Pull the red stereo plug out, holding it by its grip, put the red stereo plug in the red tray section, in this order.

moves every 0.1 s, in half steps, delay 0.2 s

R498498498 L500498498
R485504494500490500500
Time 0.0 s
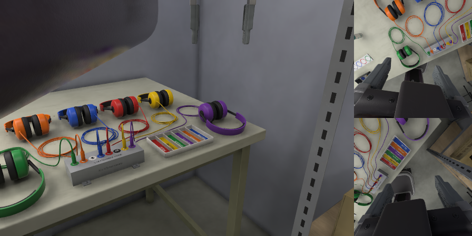C523 R526519388500600500599500490094e510416337 L426513377500600501600500490094e414401335

R466516486500476500490
R451522482500466502500
R447524481502464502490
R447526479503464504500
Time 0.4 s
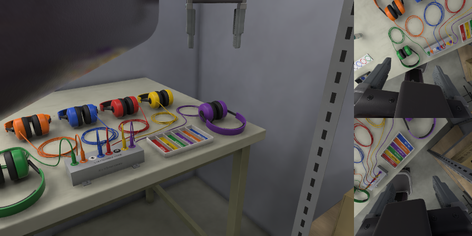C523 R520522386499600499600501506084e507416338 L426512377500600501600500490094e414401335

R449526481501464506489 L498498498
R449528481501464506500
R449530483503464506490
R449530483505464507500
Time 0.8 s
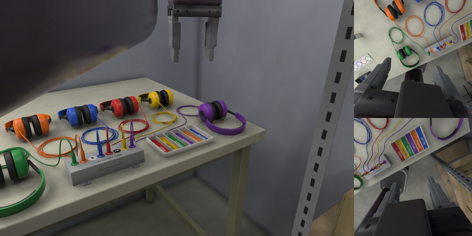C523 R509528381496600500594503533063e503417338 L426512377500600501600500490094e414401335

R449530483505464509489
R451530482505464509500
R453530482505464509490
R453530484508464511500
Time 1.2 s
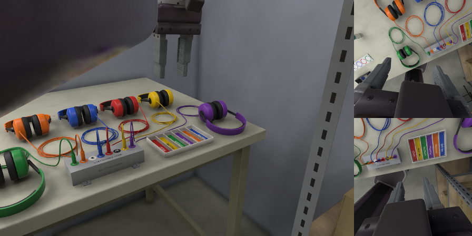C523 R499535378491600501583507555042e500419339 L426512377500600501600500490094e414401335

R454532486510466513490
R456534486510466513500
R458536486510466513494
R460536485512468515500
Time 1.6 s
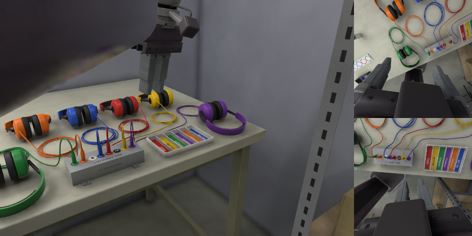C523 R488543375481598503562509578022e496425340 L426512377500600501600500490094e414401335

R460536487512468515500
R462538489514468514500
R466540490514468516500
R468540490516470516500
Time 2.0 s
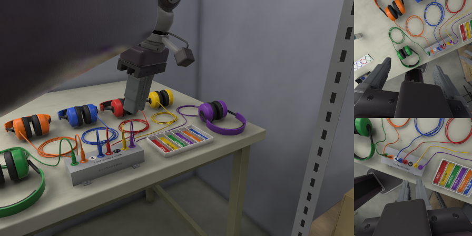C523 R480551372472596505543508590016e495432339 L426512377500600501600500490094e414401335

R473542492516470516500
R481530494514478512500
R492510497
R498500498
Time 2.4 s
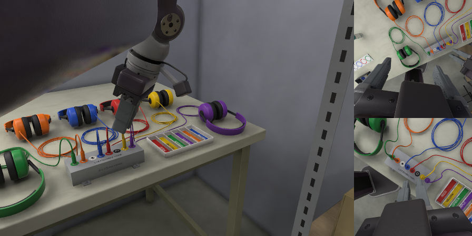C523 R473561370459591507519501598016e495446336 L426512377500600501600500490094e414401335

hold
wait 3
R500496498
hold
R500498498
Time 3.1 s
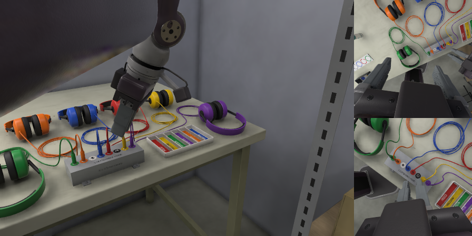C523 R473561370459591508519500598016e496446336 L426512377500600501600500490094e414401335

hold
hold
R488516502
R478534503
R476544501
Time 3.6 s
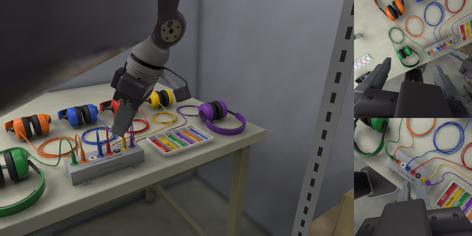C523 R473561370459591508519500598016e496446336 L426512377500600501600500490094e414401335

R478544503
R482534502
R488522500
R494510499
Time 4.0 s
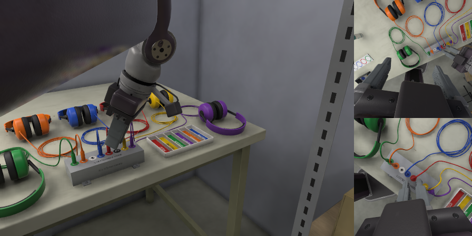C523 R468571371459591507519501598016e492456338 L426512377500600501600500490094e414401335

hold
hold
R500498498500500500484
hold
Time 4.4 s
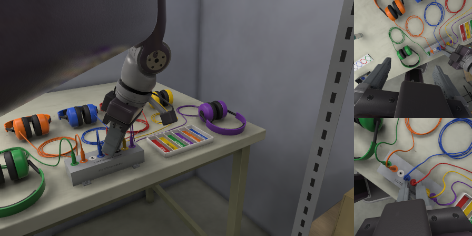C523 R467573372459591508519500598016e491458338 L426512377500600501600500490094e414401335

hold
hold
hold
hold
